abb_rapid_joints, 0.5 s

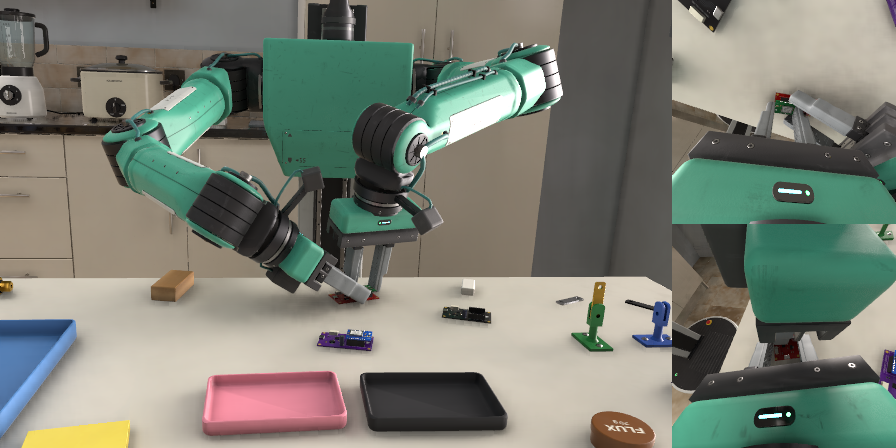R joints 73 15 -74 51 -55 79 -85, 699 15 15, -32 76 -57, 92 39 0, 34. L joints 95 9 -109 57 118 -84 66, 689 29 19, -24 -10 -97, 39 -92 0, 27. Torso joints 508. Camera 1444 -32 287, -97 3 -24, 2 100 3
T_ROB_R: MoveAbsJ [72.7,15.2,-74.4,51.4,-54.5,79.1,-85.3], vmax, fine, tool0;
T_ROB_R: g_MoveTo 33.7;
T_ROB_L: MoveAbsJ [95.1,9.4,-108.7,57.3,118.0,-83.5,66.0], vmax, fine, tool0;
T_ROB_L: g_MoveTo 26.7;
Set_torso [507.8];

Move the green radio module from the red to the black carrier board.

T_ROB_R: MoveAbsJ [72.0,14.5,-74.7,49.9,-54.9,79.2,-86.4], vmax, fine, tool0;
T_ROB_R: g_MoveTo 24.0;
T_ROB_L: MoveAbsJ [95.4,9.1,-108.4,56.6,118.2,-84.4,65.7], vmax, fine, tool0;
T_ROB_L: g_MoveTo 0.0;
